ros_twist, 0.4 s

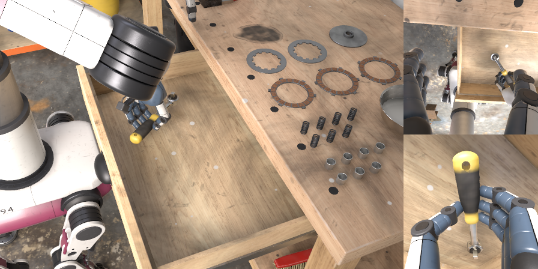R 383 -184 59, 0 0 -100, -63 78 0, 19, tips 0 -19 144, 23 20 146, 0 18 147, -23 17 147. L 531 -12 274, 0 0 -100, 0 -100 0, 126, tips 0 76 145, 23 -74 147, 0 -74 147, -23 -74 147. Camera 199 -941 844, 27 63 -73, 93 -37 3

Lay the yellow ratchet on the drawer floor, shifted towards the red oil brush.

right_twist: {linear: {x: -0.010, y: 0.030, z: -0.064}, angular: {x: 0.01, y: 0.00, z: 0.20}}
right_gripper: {position: 0.004}
right_thumb: {thumb_x: 0.000, thumb_y: 0.000, thumb_z: 0.000}
right_index: {index_x: 0.000, index_y: 0.000, index_z: 0.000}
right_middle: {middle_x: 0.000, middle_y: 0.000, middle_z: 0.000}
right_ring: {ring_x: 0.000, ring_y: 0.000, ring_z: 0.000}
left_twist: {linear: {x: 0.000, y: 0.000, z: 0.000}, angular: {x: 0.00, y: 0.00, z: 0.00}}
left_gripper: {position: 0.126}
left_thumb: {thumb_x: 0.000, thumb_y: 0.000, thumb_z: 0.000}
left_index: {index_x: 0.000, index_y: 0.000, index_z: 0.000}
left_middle: {middle_x: 0.000, middle_y: 0.000, middle_z: 0.000}
left_ring: {ring_x: 0.000, ring_y: 0.000, ring_z: 0.000}
